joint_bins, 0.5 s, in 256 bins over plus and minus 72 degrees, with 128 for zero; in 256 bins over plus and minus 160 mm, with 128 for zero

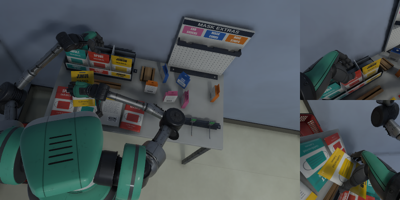R joints 76 32 -79 118 58 -52 -27, 433 89 917, 53 11 -84, -22 98 -1, 96, tips 15 -13 123, 21 107 124, 4 107 125, -13 106 121, -28 101 104. L joints 72 29 -45 94 53 -74 48, 616 35 1047, 4 -41 -91, -99 12 -10, 21, tips 15 -29 125, 21 -64 125, 4 -65 125, -12 -65 122, -27 -67 109. Torso joints 232. Base. Camera -65 -170 2043, 41 -7 -91, 12 -98 13

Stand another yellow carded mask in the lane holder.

118 143 130 144 85 139 135 241 128 128 128 127 127 129 128 128 128 129 127 129 128 128 128 129 129 133 141 135 108 149 56 128 128 128 128 128 128 128 128 128 128 128 128 128 128 128 128 128 128 128
